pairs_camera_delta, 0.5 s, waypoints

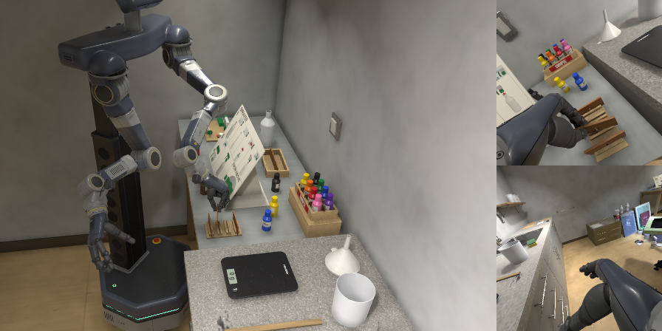R -383 263 1269, 68 71 16, -33 49 -81, 96, tips 15 -12 123, 21 106 124, 4 106 125, -13 107 122, -28 104 102. L -111 157 1559, -3 91 42, -98 6 -21, 0, tips 14 -37 125, 24 -51 126, 6 -54 125, -10 -41 58, -21 -41 52. Base. Camera 1067, 6 -84 -54

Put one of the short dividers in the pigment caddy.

R: position x=+0 y=+0 z=+0 rotation rx=-0.2 ry=-0.1 rz=+0.1 thumb thumb_x=+0 thumb_y=+0 thumb_z=+0 | L: position x=+1 y=-7 z=-5 rotation rx=-0.1 ry=+0.3 rz=-0.1 thumb thumb_x=+2 thumb_y=-10 thumb_z=-3 index index_x=-1 index_y=+2 index_z=-1 middle middle_x=+0 middle_y=+3 middle_z=-1 ring ring_x=+0 ring_y=-2 ring_z=-1 little little_x=+0 little_y=+0 little_z=+0 | base forward=+0 left=+0 turn_left=+0.0
